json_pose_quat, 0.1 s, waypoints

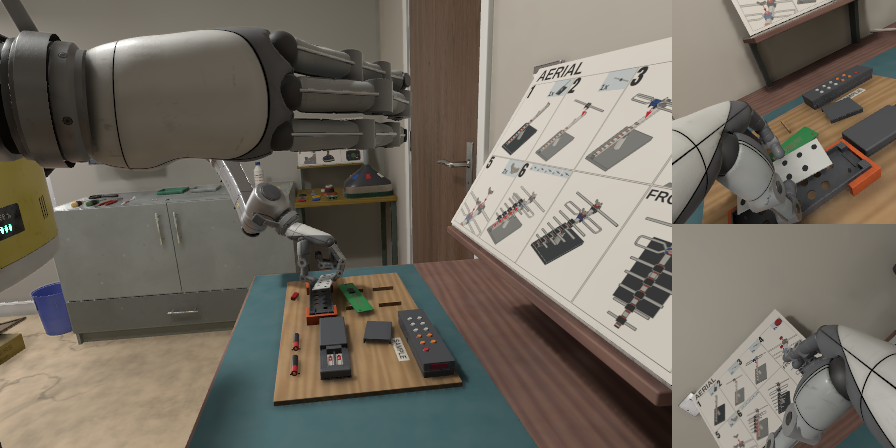R 505 -326 425, 67 73 -14, 74 -68 1, 104, tips 9 -10 133, 25 112 135, 7 113 135, -11 113 131. L 589 185 62, 5 -30 -95, -94 31 -15, 17, tips 16 -28 122, 17 -74 124, 6 -47 73, -11 -44 65. Base. Camera 448 -627 410, 21 95 -25, 97 -23 -6
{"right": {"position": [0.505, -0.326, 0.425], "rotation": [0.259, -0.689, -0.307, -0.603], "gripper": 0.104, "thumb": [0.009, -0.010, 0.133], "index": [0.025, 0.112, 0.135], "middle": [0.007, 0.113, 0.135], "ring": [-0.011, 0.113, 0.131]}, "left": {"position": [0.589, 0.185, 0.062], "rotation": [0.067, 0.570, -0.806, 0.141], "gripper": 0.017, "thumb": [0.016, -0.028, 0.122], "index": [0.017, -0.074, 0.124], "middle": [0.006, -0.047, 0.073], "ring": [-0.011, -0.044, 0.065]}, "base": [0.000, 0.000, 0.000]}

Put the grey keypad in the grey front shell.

{"right": {"position": [0.505, -0.327, 0.426], "rotation": [0.259, -0.688, -0.308, -0.604]}, "left": {"position": [0.576, 0.176, 0.050], "rotation": [0.095, 0.641, -0.756, 0.098], "gripper": 0.003, "thumb": [0.016, -0.032, 0.121], "index": [0.018, -0.070, 0.122]}}
